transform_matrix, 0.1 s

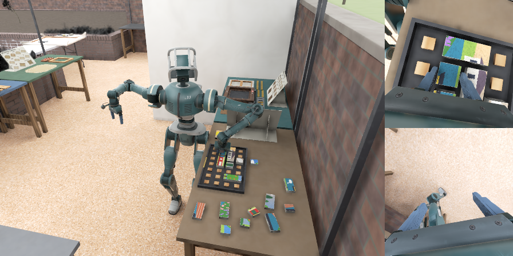R 198 -476 1044, -1 1 -100, -50 -87 0, 110. L 159 330 850, -43 -2 -90, -4 100 -1, 54. Base. Camera 1744 532 1983, -83 -23 -50, -26 97 -1
right matrix: 0.866 -0.500 -0.009 0.198 -0.499 -0.866 0.008 -0.476 -0.012 -0.003 -1.000 1.044; gripper: 0.110
left matrix: -0.903 -0.037 -0.428 0.159 -0.031 0.999 -0.021 0.330 0.429 -0.005 -0.903 0.850; gripper: 0.054
base: 0.000 0.000 0.000

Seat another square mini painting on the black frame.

left matrix: -0.903 -0.037 -0.428 0.159 -0.030 0.999 -0.022 0.330 0.429 -0.007 -0.903 0.853; gripper: 0.064
